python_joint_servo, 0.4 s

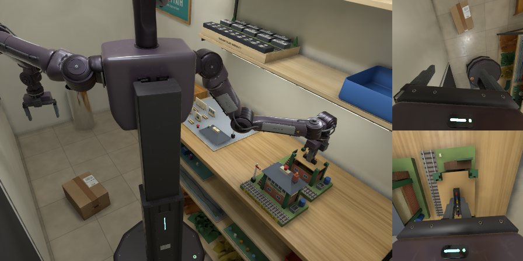R joints -10 30 127 68 -44 -102 -97, -124 -698 122, 1 1 -100, 32 -95 -1, 13. L joints -49 121 12 95 -48 17 119, 436 461 174, 0 0 -100, 0 -100 0, 110. Torso joints 860. Base. Camera -838 134 941, 76 -28 -59, -31 -95 5
right.servo_j([-0.183, 0.520, 2.221, 1.187, -0.773, -1.786, -1.689])
right.gripper.move(0.013)
left.servo_j([-0.850, 2.118, 0.217, 1.659, -0.839, 0.293, 2.069])
left.gripper.move(0.110)
torso.move(0.860)
base.move(0.000, 0.000, 0.000)

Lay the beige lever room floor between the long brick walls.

right.servo_j([-0.232, 0.485, 2.174, 1.104, -0.752, -1.667, -1.670])
right.gripper.move(0.000)
left.servo_j([-0.851, 2.118, 0.218, 1.658, -0.838, 0.294, 2.069])
